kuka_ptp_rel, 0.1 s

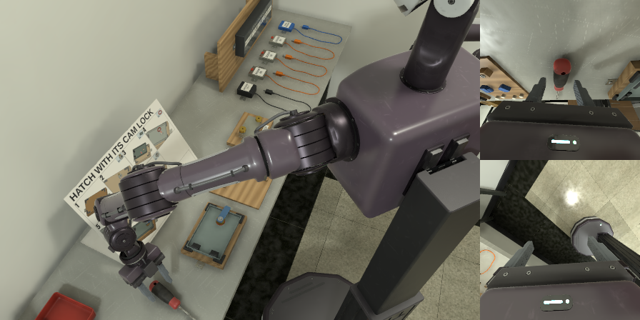R joints 96 80 -120 109 -66 -7 -153, 375 -398 1037, 0 0 -100, -100 0 0, 110. L joints 43 78 -98 66 -64 20 105, 160 554 904, -43 -23 -87, 48 -88 -1, 56. Torso joints 938. Base. Camera -349 551 2025, 57 -27 -78, -42 -91 1

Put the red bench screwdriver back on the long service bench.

R: PTP_REL {A1 -0.01, A2 -0.06, A3 0.00, A4 -0.04, A5 0.00, A6 0.02, A7 0.02}
L: PTP_REL {A1 1.25, A2 2.50, A3 1.09, A4 2.75, A5 -2.22, A6 -0.88, A7 -0.10}
